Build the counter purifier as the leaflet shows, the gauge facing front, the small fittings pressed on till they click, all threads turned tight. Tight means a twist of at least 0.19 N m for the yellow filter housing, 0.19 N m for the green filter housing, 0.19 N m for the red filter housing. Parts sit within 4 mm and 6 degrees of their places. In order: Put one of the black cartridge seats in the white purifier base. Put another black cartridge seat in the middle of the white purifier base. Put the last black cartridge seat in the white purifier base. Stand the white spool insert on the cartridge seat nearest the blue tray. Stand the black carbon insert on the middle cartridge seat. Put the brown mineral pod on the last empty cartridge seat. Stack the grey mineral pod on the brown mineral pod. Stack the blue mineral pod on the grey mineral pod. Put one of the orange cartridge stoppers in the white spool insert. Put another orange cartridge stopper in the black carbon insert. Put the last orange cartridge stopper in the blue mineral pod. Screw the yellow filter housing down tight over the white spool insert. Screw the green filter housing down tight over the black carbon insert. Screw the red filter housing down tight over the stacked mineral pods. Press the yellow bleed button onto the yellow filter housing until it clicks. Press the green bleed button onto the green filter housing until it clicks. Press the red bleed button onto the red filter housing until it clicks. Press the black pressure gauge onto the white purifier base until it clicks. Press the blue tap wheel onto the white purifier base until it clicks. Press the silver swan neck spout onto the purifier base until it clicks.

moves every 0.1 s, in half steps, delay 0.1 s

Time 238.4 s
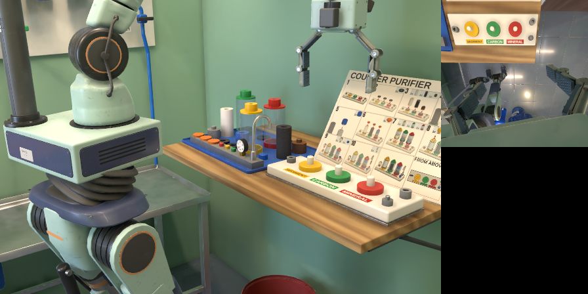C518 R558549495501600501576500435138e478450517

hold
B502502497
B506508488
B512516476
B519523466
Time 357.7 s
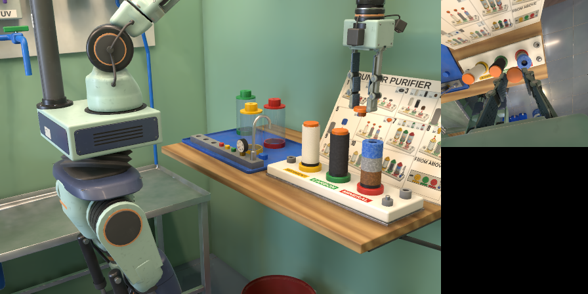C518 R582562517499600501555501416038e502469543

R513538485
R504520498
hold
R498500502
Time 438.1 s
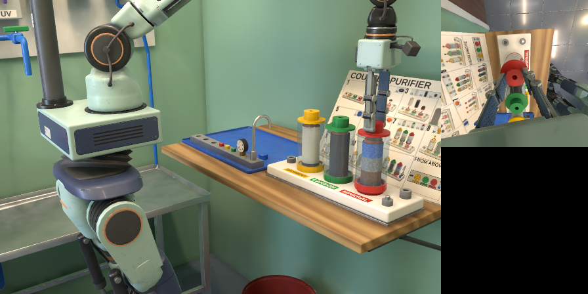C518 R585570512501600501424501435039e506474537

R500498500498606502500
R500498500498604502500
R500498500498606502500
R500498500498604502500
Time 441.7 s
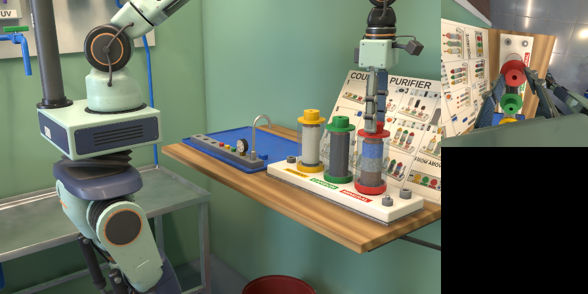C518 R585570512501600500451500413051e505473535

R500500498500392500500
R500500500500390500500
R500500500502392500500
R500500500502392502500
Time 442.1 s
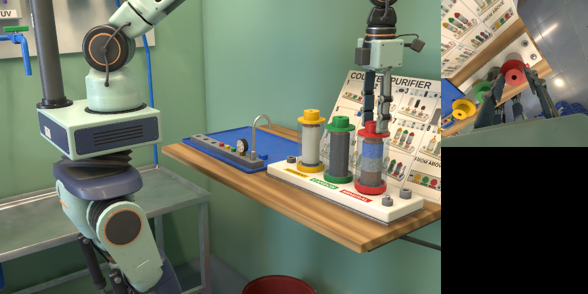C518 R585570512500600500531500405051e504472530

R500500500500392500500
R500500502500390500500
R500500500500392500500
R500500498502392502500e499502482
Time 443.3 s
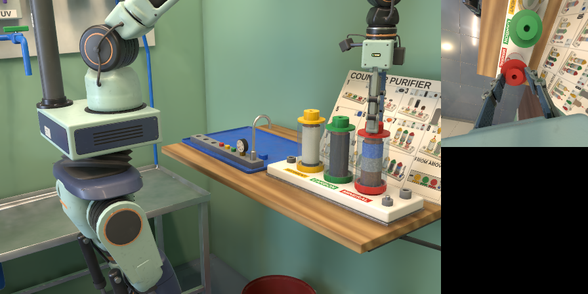C518 R585570512500600500536500593051e502473514

R498504502502444502500e495542410
R504498498502464500500e495550412
R502496498500482498500
R502498502500494498500
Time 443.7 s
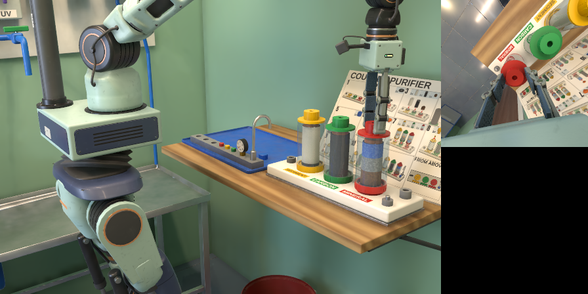C518 R585571512499600500491500600051e502480498

hold
hold
R500500500500500500460
R500498500500500500460
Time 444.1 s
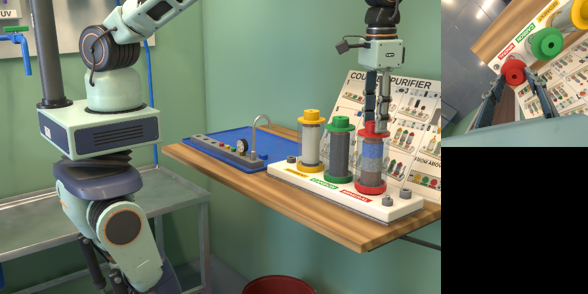C518 R585570512500600500488500599051e501481496

R500500500500500500460
R500500500500500500460
R500500500500500500490
R500500500500500500490
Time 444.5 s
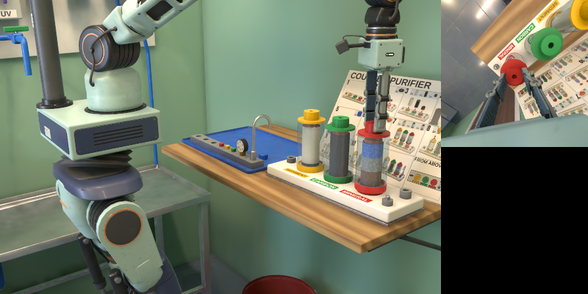C518 R585570512500600500488500599038e501481497

R500500500500502500490
R500500500500518500500e500502498
R500502500500540500500
R500502500500568500500
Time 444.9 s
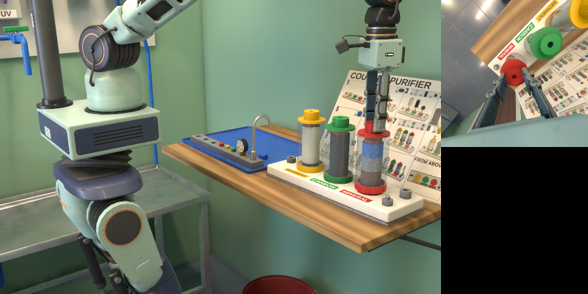C518 R585570512500600500493500600038e501481496

R500502500500594500500
R500502500500606500500
R500502500500610500500
R500502500498608500500
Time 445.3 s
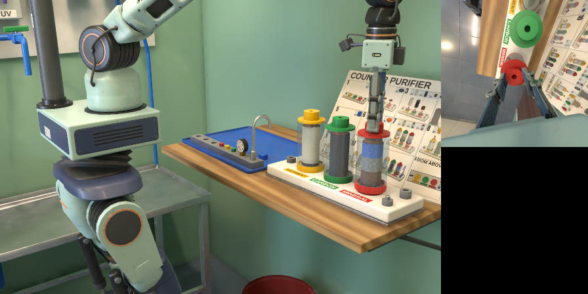C518 R585570512500600500554500584038e501479500

R500502500498610500500e502490520
R500502500498610500500
R500502500498608500500
R500502500498612500500
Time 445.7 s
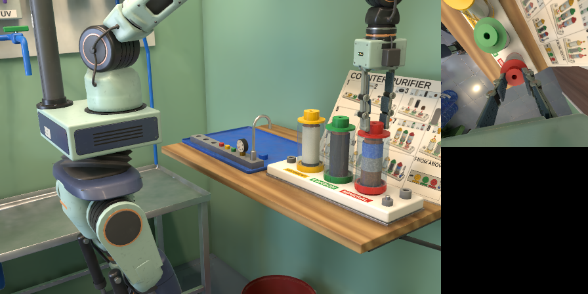C518 R585570512500600500598500520038e501476504

R500502500498610500500
R500502500498608500500
R500502500498610500500
R502502500498610500500
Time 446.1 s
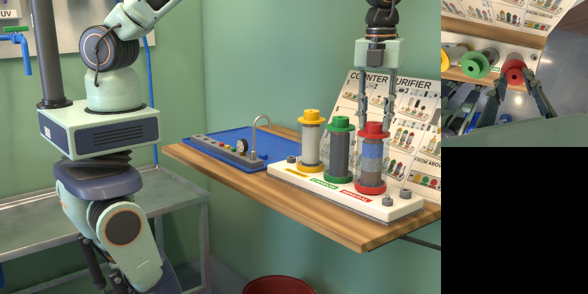C518 R585570512500600500581500441038e502474510

R502502500498608500500
R502502500498608500500e502496520
R502502500498610500500
R502502498498610500500
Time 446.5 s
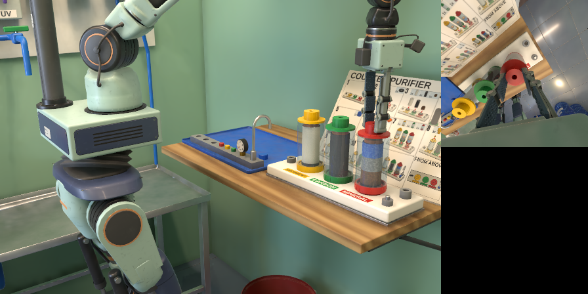C518 R585570512500600501512501401038e503472515

R502502498496612500500
R502502498496610500500
R502502498496608500500
R502502498496608500500
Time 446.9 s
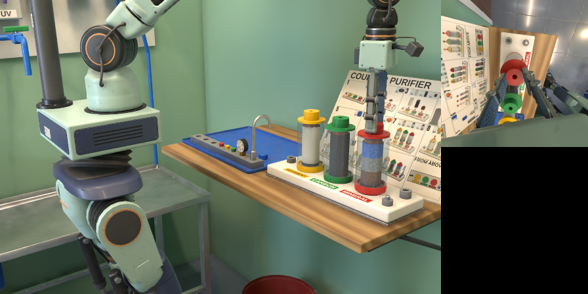C518 R585571512500600501435501424038e503472521

R502500498496610502500
R500500498498610502500
R500500498498612502500
R500500498498612502500e506506520
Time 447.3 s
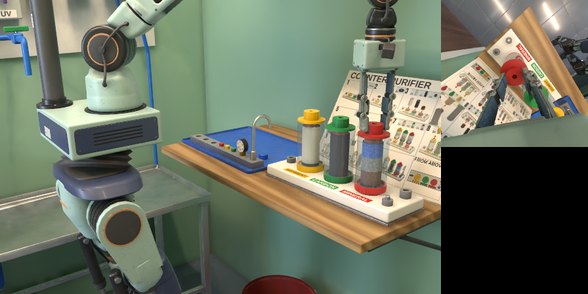C518 R585571512501600500400501494038e504471527

R500500496498608502500
R500500496498608500500
R500500498498610500500
R500500498498610500500
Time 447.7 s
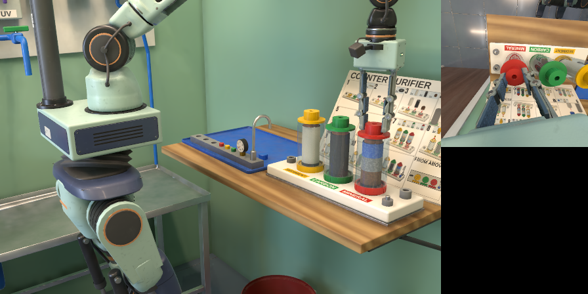C518 R585571512500600500428500569038e505473532

R500500498498608500500
R500500498498594500500
R500500498498572500500
R500500498498544500500
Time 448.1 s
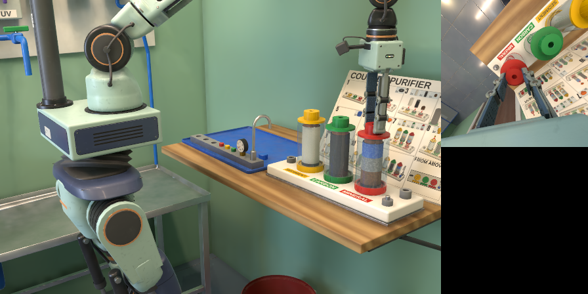C518 R586571512500600501497499600038e506474537

hold
hold
R500500498498500500513
hold
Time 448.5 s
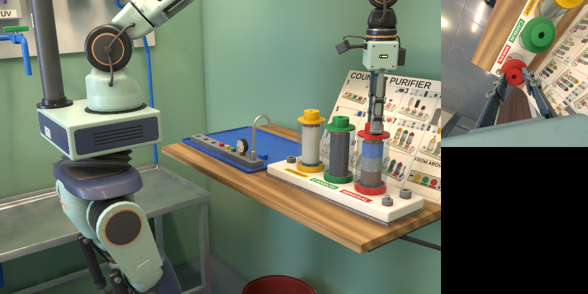C518 R586571512500600501516499599038e507475538

hold
hold
hold
R498500500500482500500
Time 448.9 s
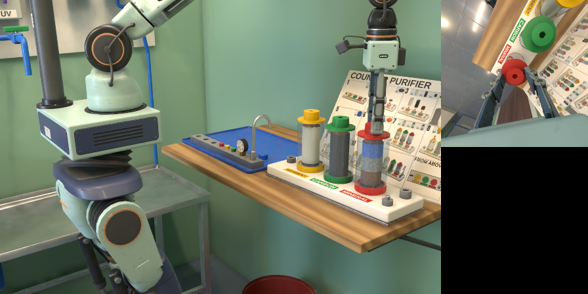C518 R586571512500600500516500599051e507475539

R498500500500460500500
R500500500500432500500
R500500500500408502500
R500500500502394502500
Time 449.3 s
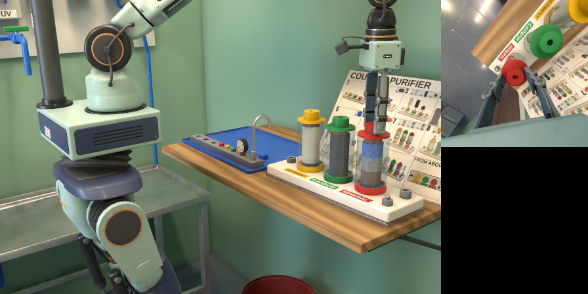C518 R585571512500600500488500599051e506474537

R500500500502390500500
R500500500502390500500e493492468
R500500502500392500500
R502500500500392500500
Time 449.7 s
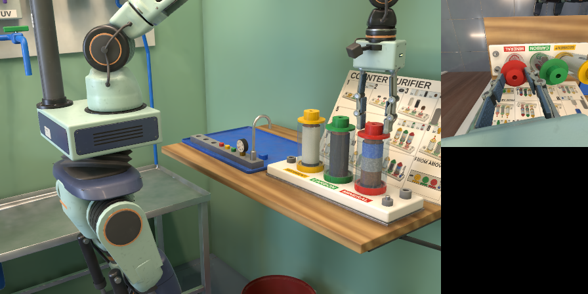C518 R585571512500600500419500559051e505473531

R500500502502390502500
R500498500502392502500
R500500500502392500500
R500500500502392500500
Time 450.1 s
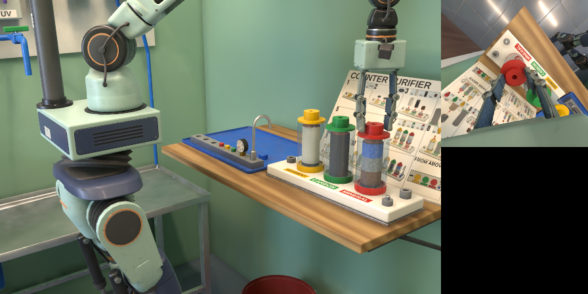C518 R585571512500600500402500482051e504472526

R500500500500388500500
R500500500500390500500
R500500500502390500500e495502468
R500500500502392502500
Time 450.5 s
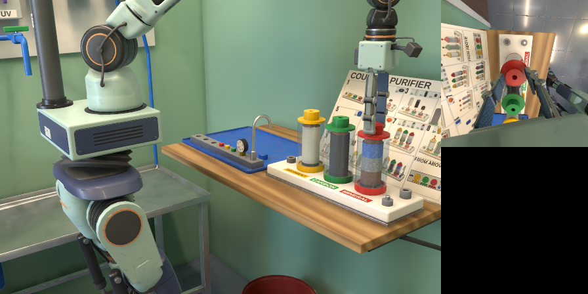C518 R585571512500600500446500416051e503472521

R500500500500390502500
R500500502500388500500
R500502500502392500500
R500502498502390500500
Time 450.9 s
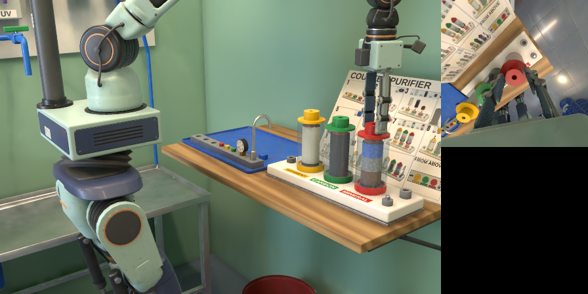C518 R585571512500600500524500403051e503472515

R500500500500390500500e497508468
R500500502500392500500
R500500500500390500500
R500500498502390500500
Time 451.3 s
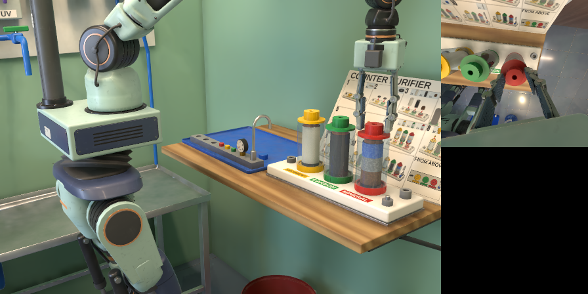C518 R585571512500600500587500451051e502474509

R500500500502392502500
R500500500500392500500
R500500500500392500500
R500500500500390500500
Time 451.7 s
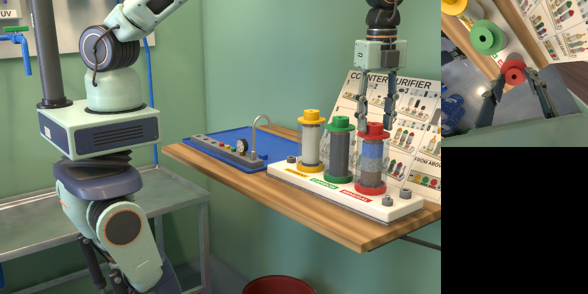C518 R585571512500600500595500530051e502476504

R502502500502392500500
R500502500502390500500
R500500500500392500500e498518474
R500500500500408500500
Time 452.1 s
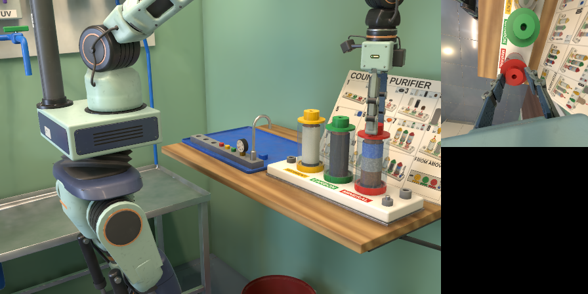C518 R585571512500600500542500591051e501479499

R500500500500430500500
R500500500500458500500
R500500502500484500500
hold
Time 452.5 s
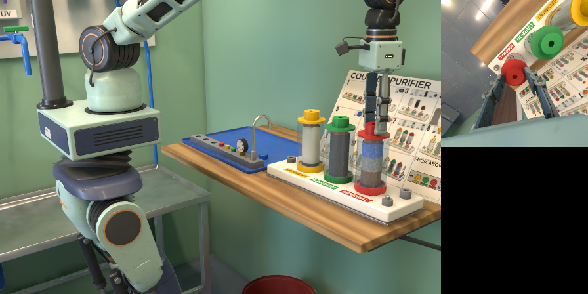C518 R585571512500600500490500599051e501482496

hold
R500500500500500500460
R500500500500500500460
R500500500500500500460
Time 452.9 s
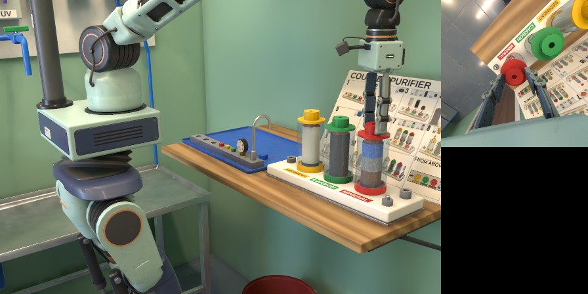C518 R585571512500600500488500599050e501482496

R500500500500500500460
hold
hold
R500500500500508500500
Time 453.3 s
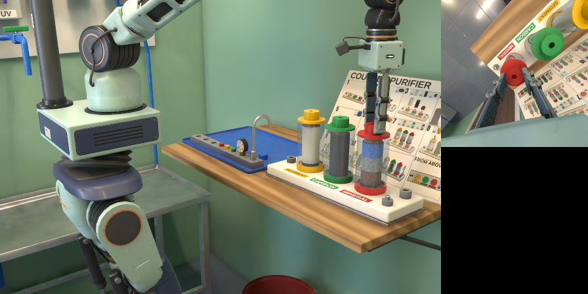C518 R585571512500600500488500599038e501482496

R500500500500528500500
R500500500500554500500
R500500500500580500500
R500500500500596500500
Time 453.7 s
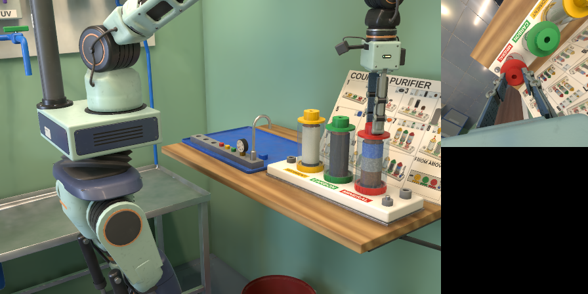C518 R585571512500600500509500600038e501481497

R500500500500602500500
R500500500500604500500
R500500500498606500500e501488518
R500500500498604500500
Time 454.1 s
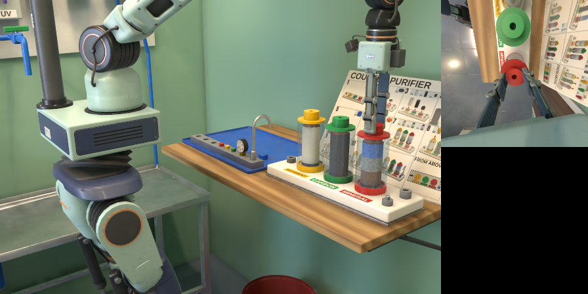C518 R585571512500600501574500567038e502478502

R500500500498606500500
R500500500498606500500
R500500500498606500500
R500500500498606500500
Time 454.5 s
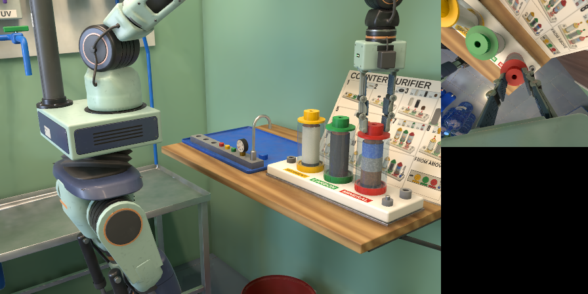C518 R585571512500600501600500496038e502475506

R500500500498602500500
R502500500498604500500
R502500500500604500500e504498520
R502500500500606500500
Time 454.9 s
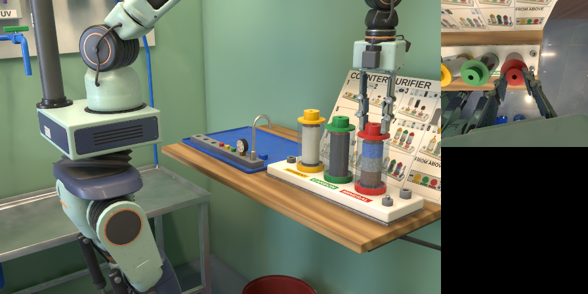C518 R585571512500600500568500426038e502473512

R502500500500606500500
R502500500498606500500
R502500500498604500500
R502500498498606500500
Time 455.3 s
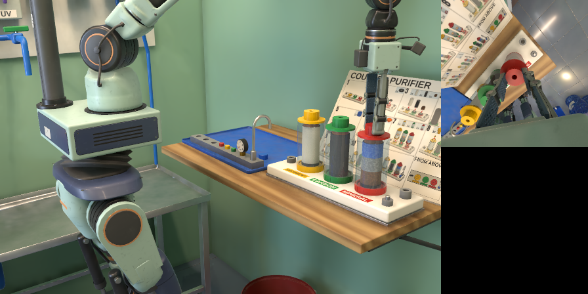C518 R585571512500600500496500400038e503472517

R502500498498606498500
R502500498498606500500
R502500498498604500500e504500520
R502500498496604500500
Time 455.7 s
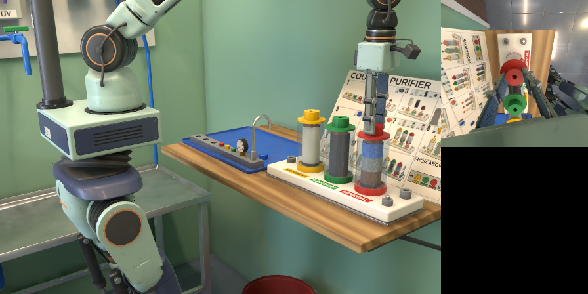C518 R585572512500600501426501432038e504472522

R500500498496602500500
R500500496496606500500
R500500496496604500500
R500500496498604502500
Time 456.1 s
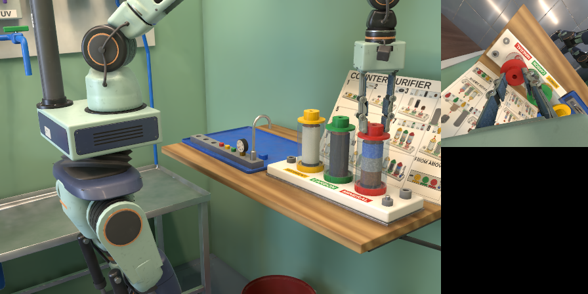C518 R585572512501600501400501504038e504472527

R500500496498604502500
R500500496498600502500
R500500496498588502500
R500500496498574502500
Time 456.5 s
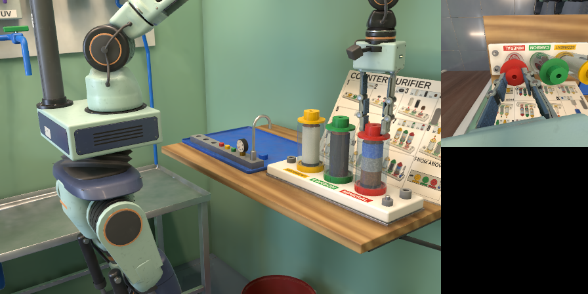C518 R586572512501600500431500573038e505473533

R500500496498562500500e503504508
R498498496498548500500
R498498496500536500500
R500498498500524500500
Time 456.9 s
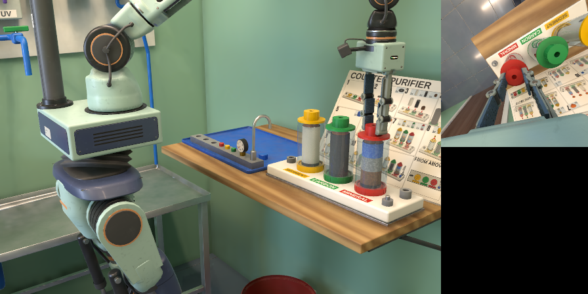C518 R585572512500600500471500596037e506474535

hold
hold
R502498498500510500514
hold
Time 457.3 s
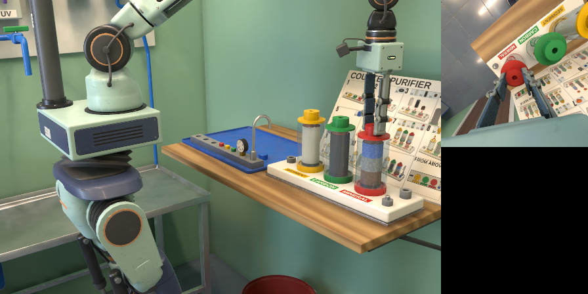C518 R585572512499600500478500597037e506474536

R502500498
hold
hold
R498488502500500500500
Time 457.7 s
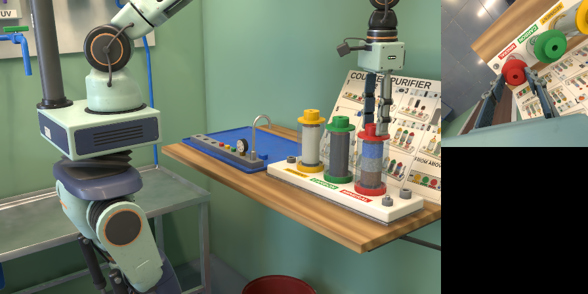C518 R586572512500600500482500598051e506474536

R498472502500498500500
R489448515500490500500
R476432530500478500500
R458434552500464500500
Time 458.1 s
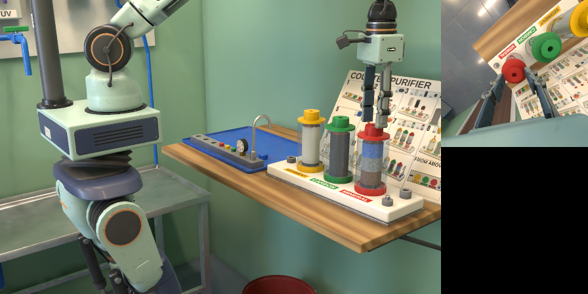C518 R585566513500600500479500598051e504471536

R443444569500450500500
R436462579500444500500
R432474584500442502481
R431484588500438502500
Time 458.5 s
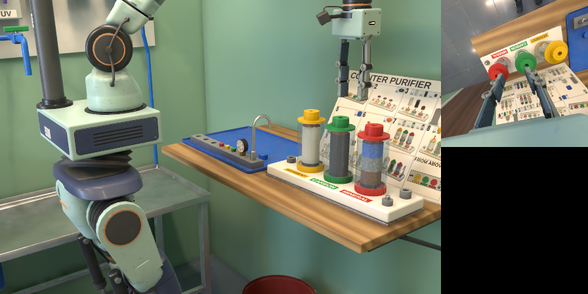C518 R573554526501600500448500585051e491458542

R431492586500438502500
R429498588500438502500
R429504588500438502500
R429510588500438502500
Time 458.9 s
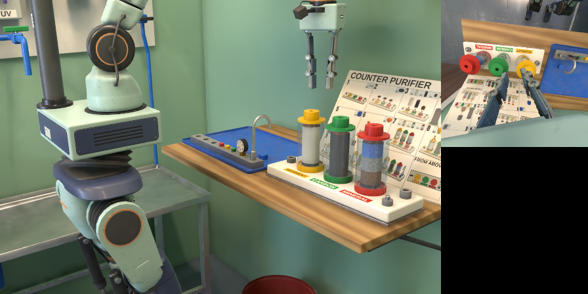C518 R558552545501600499415501553032e477449545

R432514584502440502500
R431518588502440502500
R431520586500440502500
R432526584500440502500
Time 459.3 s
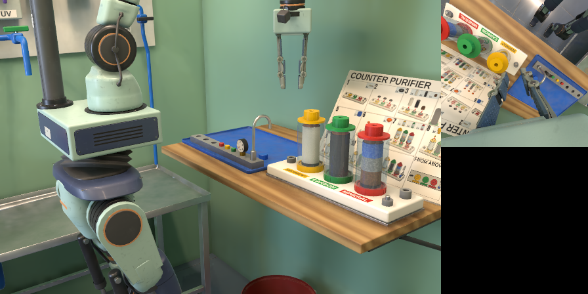C518 R543555564501600500400501510032e467445547

R432530584502440502500
R434534584502442502500
R434536582500444500500
R434544580500444500500
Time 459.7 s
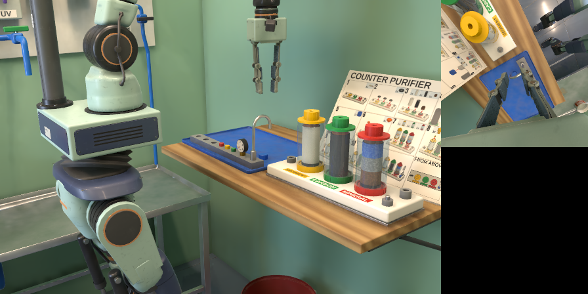C518 R528561582500600500406500466032e462444550

R438548577502446502500e512508521
R440556575502446502500e520514526
R441562571502448502500
R445570567500454502500
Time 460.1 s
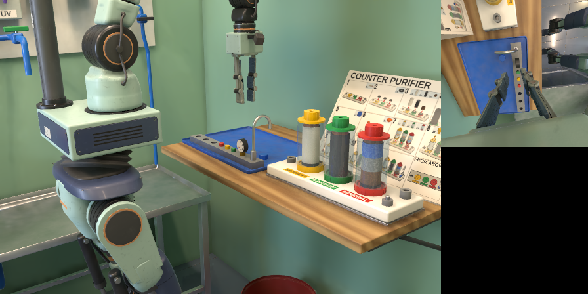C518 R515572599501600500428500430032e464445555

R453578560500458500500
R464584547502466500500
R471590534502476500500
R483574519502486500500
